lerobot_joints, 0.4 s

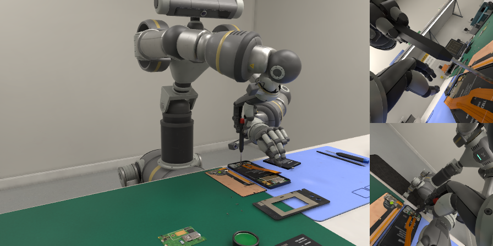R joints 117 11 -113 41 128 -115 -152, 675 -134 109, -10 2 -99, -99 -1 10, 2, tips 12 32 104, 20 47 106, 4 46 105, -8 36 47, -19 35 43. L joints 79 11 -82 76 -42 -46 83, 781 -107 55, 82 -10 -57, -48 43 -77, 19, tips 13 -24 104, 20 -55 105, 6 -55 105, -8 -34 56, -18 -32 50. Torso joints 164. Camera 1250 -619 298, -86 46 -23, 48 88 0
{"right_j1.pos": 116.9, "right_j2.pos": 11.4, "right_j3.pos": -112.5, "right_j4.pos": 40.5, "right_j5.pos": 128.5, "right_j6.pos": -115.3, "right_j7.pos": -152.0, "right_grip.pos": 2, "right_thumb_x.pos": 12.5, "right_thumb_y.pos": 31.8, "right_thumb_z.pos": 103.7, "right_index_x.pos": 19.9, "right_index_y.pos": 46.8, "right_index_z.pos": 105.7, "right_middle_x.pos": 4.3, "right_middle_y.pos": 45.9, "right_middle_z.pos": 105.3, "right_ring_x.pos": -8.3, "right_ring_y.pos": 36.4, "right_ring_z.pos": 47.1, "right_little_x.pos": -18.7, "right_little_y.pos": 35.2, "right_little_z.pos": 42.9, "left_j1.pos": 78.9, "left_j2.pos": 10.7, "left_j3.pos": -81.8, "left_j4.pos": 76.5, "left_j5.pos": -42.4, "left_j6.pos": -46.4, "left_j7.pos": 83.0, "left_grip.pos": 23, "left_thumb_x.pos": 12.8, "left_thumb_y.pos": -23.6, "left_thumb_z.pos": 104.4, "left_index_x.pos": 19.8, "left_index_y.pos": -55.3, "left_index_z.pos": 105.2, "left_middle_x.pos": 5.8, "left_middle_y.pos": -54.6, "left_middle_z.pos": 105.5, "left_ring_x.pos": -8.4, "left_ring_y.pos": -33.7, "left_ring_z.pos": 55.6, "left_little_x.pos": -18.4, "left_little_y.pos": -32.5, "left_little_z.pos": 50.5, "t1.pos": 163.7}

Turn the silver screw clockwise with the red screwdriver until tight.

{"right_j1.pos": 117.6, "right_j2.pos": 11.3, "right_j3.pos": -115.3, "right_j4.pos": 40.3, "right_j5.pos": 131.2, "right_j6.pos": -115.2, "right_j7.pos": -153.2, "right_grip.pos": 0, "right_thumb_x.pos": 13.6, "right_thumb_y.pos": 41.9, "right_thumb_z.pos": 99.9, "right_index_x.pos": 18.4, "right_index_y.pos": 40.0, "right_index_z.pos": 103.2, "right_middle_x.pos": 4.4, "right_middle_y.pos": 41.2, "right_middle_z.pos": 103.1, "right_ring_x.pos": -8.3, "right_ring_y.pos": 36.5, "right_ring_z.pos": 46.9, "right_little_x.pos": -18.4, "right_little_y.pos": 35.2, "right_little_z.pos": 42.9, "left_j1.pos": 78.9, "left_j2.pos": 10.8, "left_j3.pos": -81.8, "left_j4.pos": 76.6, "left_j5.pos": -42.3, "left_j6.pos": -46.5, "left_j7.pos": 83.0, "left_grip.pos": 23, "left_thumb_x.pos": 13.1, "left_thumb_y.pos": -22.8, "left_thumb_z.pos": 104.4, "left_index_x.pos": 20.5, "left_index_y.pos": -55.2, "left_index_z.pos": 105.0, "left_middle_x.pos": 5.8, "left_middle_y.pos": -54.7, "left_middle_z.pos": 105.4, "left_ring_x.pos": -8.4, "left_ring_y.pos": -33.8, "left_ring_z.pos": 55.1, "left_little_x.pos": -18.2, "left_little_y.pos": -32.4, "left_little_z.pos": 50.5, "t1.pos": 163.5}
